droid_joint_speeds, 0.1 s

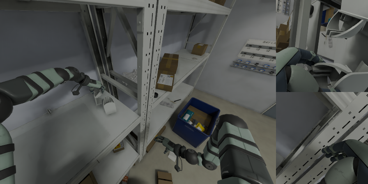R joints 91 39 -4 116 -71 18 -101, 382 -190 851, 25 35 -90, 76 51 40, 81, tips 13 -10 103, 18 89 104, 3 90 105, -11 90 102. L joints 131 22 24 67 6 -45 -93, 653 213 1149, 30 18 -94, -28 96 10, 44, tips 13 -11 105, 19 -68 105, 5 -68 105, -8 -35 48. Torso joints 802. Base. Head -6 39. Camera 140 -9 1547, 77 -8 -63, -10 -99 0

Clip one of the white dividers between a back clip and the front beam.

[0.00, 0.00, 0.00, 0.00, 0.00, 0.00, 0.00, 0.00, 0.000, 0.000, 0.000, 0.000, 0.000, 0.000, 0.000, 0.000, 0.000, 0.000, 0.000, 0.000, 0.12, 0.03, -0.03, 0.31, 0.24, 0.46, 0.34, 0.63, 0.000, 0.000, 0.000, 0.000, 0.000, 0.000, 0.000, 0.000, 0.000, 0.000, 0.000, 0.000, 0.000, 0.000, 0.000, 0.00, 0.00, 0.00]
